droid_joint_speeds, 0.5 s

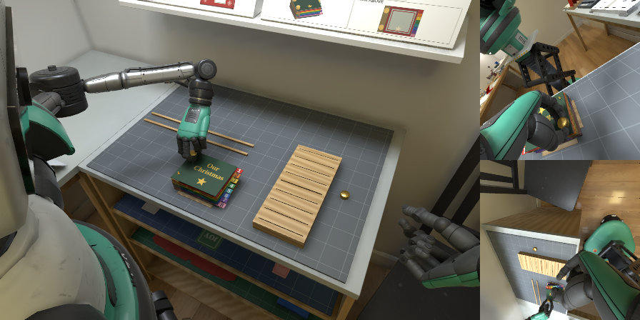R joints 60 66 -52 105 -69 67 -51, 500 -152 237, 19 97 -13, 1 -13 -99, 6, tips 15 32 124, 15 63 126, 7 44 74, -10 40 66, -21 39 60. L joints 56 66 -58 86 105 -108 -127, 380 361 71, 0 -2 -100, 84 54 -1, 16, tips 16 -32 123, 23 -63 125, 6 -62 124, -10 -41 57, -21 -40 52. Torso joints 283. Base. Camera 142 -237 667, 38 59 -71, 81 -59 -6

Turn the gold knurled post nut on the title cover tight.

[0.00, 0.00, 0.00, 0.00, 0.00, 0.00, 0.00, 0.93, 0.000, 0.000, 0.000, 0.000, 0.000, 0.000, 0.000, 0.000, 0.000, 0.000, 0.000, 0.000, 0.000, 0.000, 0.000, 0.09, 0.08, -0.14, -0.01, 0.16, 0.17, 0.18, 0.78, -0.002, 0.022, 0.004, 0.001, -0.017, 0.001, 0.000, -0.012, 0.003, 0.000, 0.001, 0.003, -0.001, 0.002, 0.001, 0.001, 0.000, 0.000, 0.000]
